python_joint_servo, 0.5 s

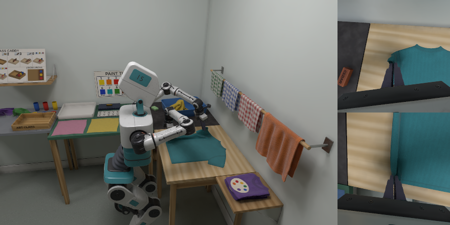R joints 104 -4 -92 101 -79 77 -75, 293 127 36, 0 13 -99, 0 -99 -13, 4. L joints 118 23 -118 83 97 -74 71, 595 166 82, 32 14 -94, 28 -96 -5, 4. Torso joints 202. Base. Camera -9 -1401 1024, 17 88 -44, 98 -18 2
right.servo_j([1.809, -0.072, -1.611, 1.770, -1.380, 1.349, -1.309])
right.gripper.move(0.004)
left.servo_j([2.060, 0.404, -2.063, 1.451, 1.702, -1.288, 1.241])
left.gripper.move(0.004)
torso.move(0.202)
base.move(0.000, 0.000, 0.000)

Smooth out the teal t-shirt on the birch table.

right.servo_j([1.795, 0.070, -1.590, 1.917, -1.415, 1.289, -1.293])
right.gripper.move(0.003)
left.servo_j([2.049, 0.308, -1.985, 1.393, 1.717, -1.313, 1.090])
left.gripper.move(0.006)
